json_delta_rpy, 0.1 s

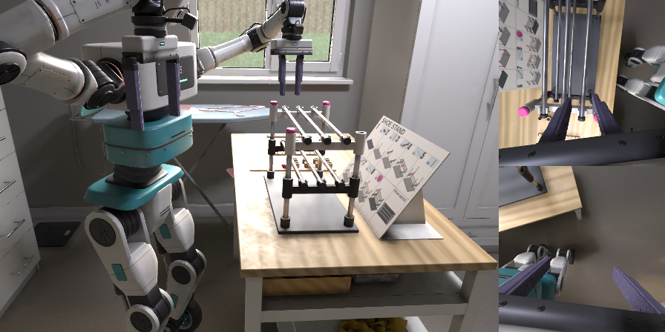R 260 -279 365, 0 0 -100, 0 -100 0, 128. L 419 260 349, 4 -6 -100, -81 -59 0, 43. Base. Camera 704 -926 553, -31 88 -36, 94 34 2

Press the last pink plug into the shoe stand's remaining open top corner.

{"left": {"position": {"x": -6.3, "y": 22.7, "z": -4.4}, "rotation": {"roll": 0.3, "pitch": 0.1, "yaw": 0.0}}}
